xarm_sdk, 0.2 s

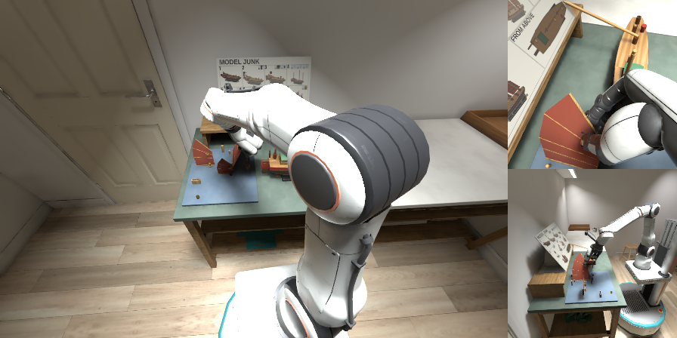R 638 104 145, 52 23 -83, -12 -93 -33, 0, tips 21 58 176, 33 75 177, 8 75 177, -14 57 87, -30 57 78. Base. Head -8 47. Camera 20 146 648, 67 -10 -73, -14 -99 0
arm.set_servo_cartesian([638.1, 104.4, 145.1, -158.0, -27.0, -17.7])
arm.set_gripper_position(0)
arm.move_thumb(21.1, 57.8, 175.7)
arm.move_index(33.2, 74.9, 177.3)
arm.move_middle(8.2, 75.1, 177.3)
arm.move_ring(-13.6, 57.1, 87.2)
arm.move_little(-29.9, 56.7, 78.2)
base.move(0.0, 0.0, 0.0)
head.move(-8.0, 47.1)

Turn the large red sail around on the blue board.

arm.set_servo_cartesian([638.1, 109.7, 156.3, -160.5, -27.6, -16.5])
arm.move_thumb(24.4, 86.1, 163.8)
arm.move_index(29.8, 61.0, 171.4)
arm.move_middle(7.1, 60.3, 169.5)
arm.move_ring(-14.1, 58.1, 83.3)
arm.move_little(-29.9, 57.7, 75.4)
base.move(0.0, -0.2, 0.0)
